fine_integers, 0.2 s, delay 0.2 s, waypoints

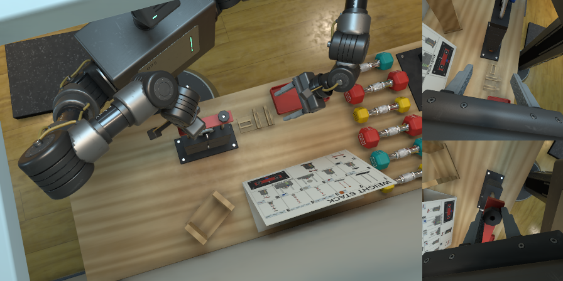R 323 -97 366, 0 0 -100, -99 -13 0, 32. L 448 180 286, -26 -58 -77, -91 40 1, 72. Base. Camera 529 -188 1311, -14 12 -98, 65 76 0
32252,-9694,36606,23588,-20737,4,3248,44821,18037,28636,13720,-21022,4897,7173,0,0,0

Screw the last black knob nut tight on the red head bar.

32391,-9861,36707,13090,-28551,-4,4248,44832,17968,28633,13723,-21020,4886,7173,-14,0,-6
